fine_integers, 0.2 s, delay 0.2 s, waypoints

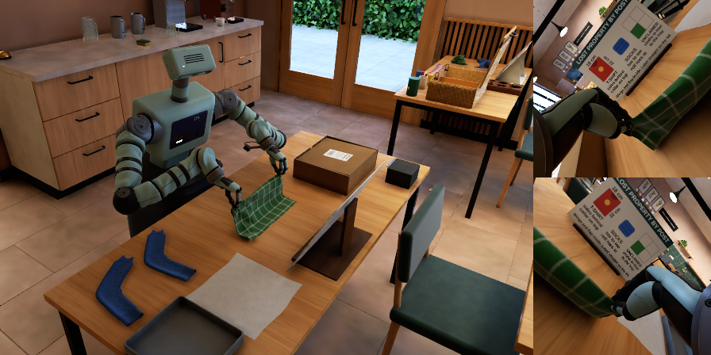R 517 -125 119, 20 2 -98, 97 15 20, 0, tips 12 29 104, 17 38 104, 3 39 105. L 488 161 117, 20 1 -98, -98 -1 -20, 0, tips 13 -35 103, 18 -43 105, 3 -41 103. Base. Camera 1395 -1038 968, -55 67 -50, 77 64 2
51714,-12498,11948,19535,22776,2209,0,1218,2876,10378,1746,3801,10402,318,3862,10544,48836,16117,11749,-21241,20917,-2032,0,1258,-3508,10346,1769,-4297,10504,335,-4068,10347,0,0,0

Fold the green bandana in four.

56707,-12233,16948,18977,22149,3185,0,1701,6164,8659,1451,1710,9048,534,2556,9705,53829,16381,16749,-20628,20336,-2813,0,1754,-6658,8429,1590,-2111,9192,432,-3307,9876,46,-49,-5
